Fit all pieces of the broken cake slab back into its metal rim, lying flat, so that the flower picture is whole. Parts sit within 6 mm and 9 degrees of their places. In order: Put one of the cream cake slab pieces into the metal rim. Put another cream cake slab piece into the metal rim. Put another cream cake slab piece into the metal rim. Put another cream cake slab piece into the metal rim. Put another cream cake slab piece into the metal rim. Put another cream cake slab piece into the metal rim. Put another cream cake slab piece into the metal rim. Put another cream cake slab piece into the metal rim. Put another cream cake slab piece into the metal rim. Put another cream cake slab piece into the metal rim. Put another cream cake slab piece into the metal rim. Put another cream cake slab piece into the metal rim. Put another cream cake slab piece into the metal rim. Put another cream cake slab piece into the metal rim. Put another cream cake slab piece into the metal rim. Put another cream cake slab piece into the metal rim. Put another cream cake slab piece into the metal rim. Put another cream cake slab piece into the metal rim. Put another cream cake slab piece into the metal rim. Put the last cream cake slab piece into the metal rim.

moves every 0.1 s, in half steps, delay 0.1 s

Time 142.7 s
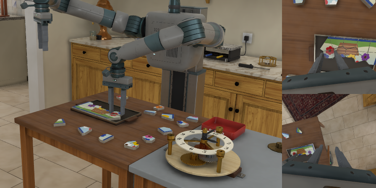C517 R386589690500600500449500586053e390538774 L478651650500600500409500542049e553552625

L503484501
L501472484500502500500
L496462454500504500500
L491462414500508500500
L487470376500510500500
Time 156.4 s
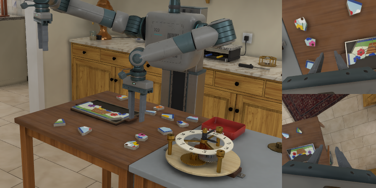C517 R386589690500600500449500586053e390538774 L498646624500600499420501560045e577550618

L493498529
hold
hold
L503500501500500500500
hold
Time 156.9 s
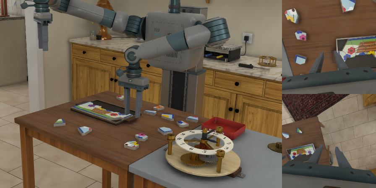C517 R386589690500600500449500586053e390538774 L496646630500600500417500556045e575550618

hold
L504498498
L509496482500504500500
L515496460500510500500
L524494424500518500500
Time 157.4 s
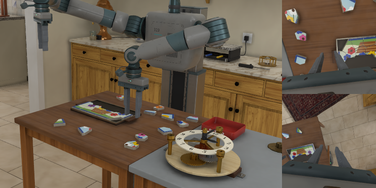C517 R386589690500600500449500586053e390538774 L496646629500600500418500557045e576550618

L533496395500526500508
L539498371500532500500
L542502361499534503511
L542506365498532501500
L538510378498530501500
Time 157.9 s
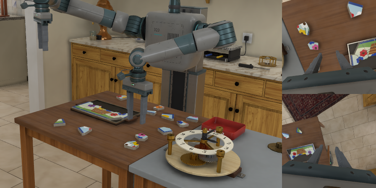C517 R386589690500600500449500586053e390538774 L502646608500600501430500571061e584554616

L528510411498522501500
L519508445498514501500
L509506475
L506502490498504501503
hold
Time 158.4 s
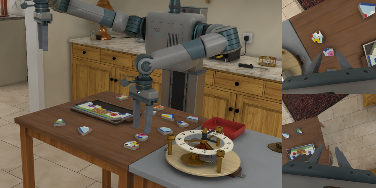C517 R386589690500600500449500586053e390538774 L506648593500600500439500579061e586557616

L502498499500500500500
hold
hold
hold
hold
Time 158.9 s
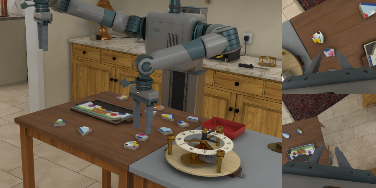C517 R386589690500600500449500586053e390538774 L506648593500600500439500579064e586557616

L503504501
L503510501
L501518502
L500524500
L500526500
L501526502e487512500
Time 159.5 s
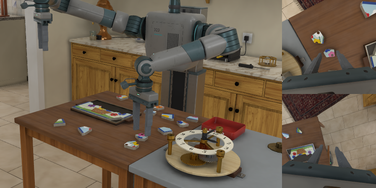C517 R386589690500600500449500586053e390538774 L506651593500600500439500579064e585559615

L501520502
hold
L503504501
hold
L503500501
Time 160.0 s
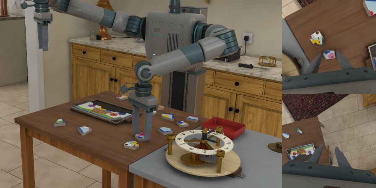C517 R386589690500600500449500586053e390538774 L506654593500600500439500579064e584560615

L503500501500500500482
hold
hold
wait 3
L501488502
L502476504
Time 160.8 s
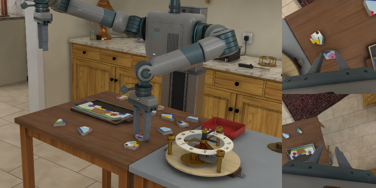C517 R386589690500600500449500586053e390538774 L506654593500600500439500579050e584560615

L501458506
L497450515500496500500
L488456542500490500500
L477468573500482500500
L465484606500476500500
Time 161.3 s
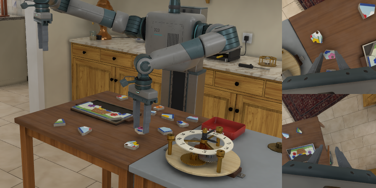C517 R386589690500600500449500586053e390538774 L505647598500600500436500577050e585555616

L459492628500472500500
L456496640500468500500
L456498645500468500500
L455498648502466499500e433480515
L455500646502466499500
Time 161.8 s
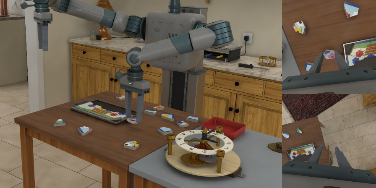C517 R386589690500600500449500586053e390538774 L496646623500600499422501562050e576551618

L455500646502466499500
L456504645500468500500
L459506637501470502500
L464510621501472502500
L474510588503480501500
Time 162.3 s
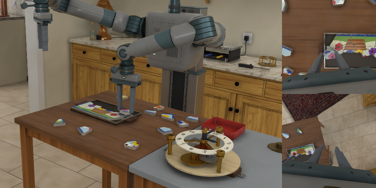C517 R386589690500600500449500586053e390538774 L486647650500600499410501544050e561549622

L486508555503486501500
L494504528
hold
hold
hold
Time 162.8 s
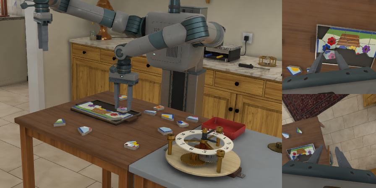C517 R386589690500600500449500586053e390538774 L484649657500600500408500538050e556550624

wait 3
L502500499
L502502499
L502508499
L502512499
L502512499
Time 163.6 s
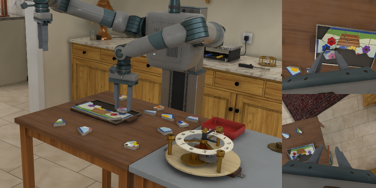C517 R386589690500600500449500586053e390538774 L484650657500600500408500539050e556550623

L501512497498502501500
hold
hold
L503500501500500500500
hold
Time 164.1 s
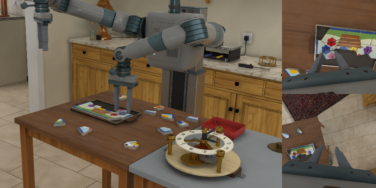C517 R386589690500600500449500586053e390538774 L484651657500600500408500539050e555551623

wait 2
L503498501500500500510
L503498501500500500504
L504494500e497490504
L504484500e499488503
L520472494500506500500
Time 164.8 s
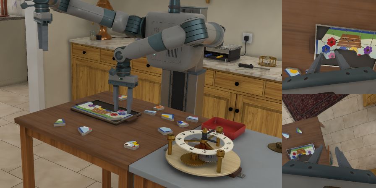C517 R386589690500600500449500586053e390538774 L484651656500600500408500539054e555550624

L544460486500518500500
L581460473500532500500
L616470462500546500500
L640482453500556500503e639490468
L654492449500562500500e657494472
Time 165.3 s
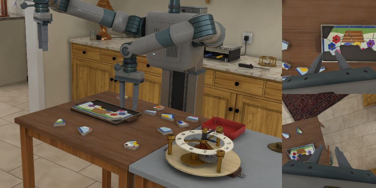C517 R386589690500600500449500586053e390538774 L496645652500600500416500554055e572546620

L660496448500564500500e668496480
L663498449500564500500
L662500447500564500500
L663504449499564498500
L656510450499562498504e669518520
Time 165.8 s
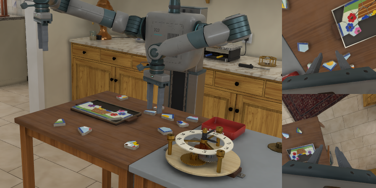C517 R386589690500600500449500586053e390538774 L526645642499600500446500584057e606547618

L645514453499558498500
L616516462499548498500
L578514477501534497500
L544510488
hold
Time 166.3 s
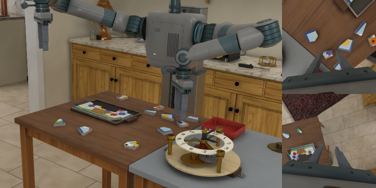C517 R387588690500600500449500586053e390538774 L550647634499600500477500597061e630551622

L508502498
hold
L503500501
hold
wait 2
L501504502
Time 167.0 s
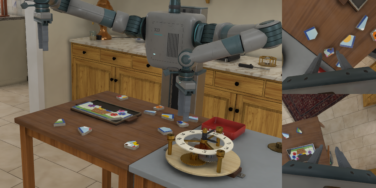C517 R386589690500600500449500586053e390538774 L551648634500600500479500598061e630551622

L501508502
L500518500
L500524500
L500528500
L500526500
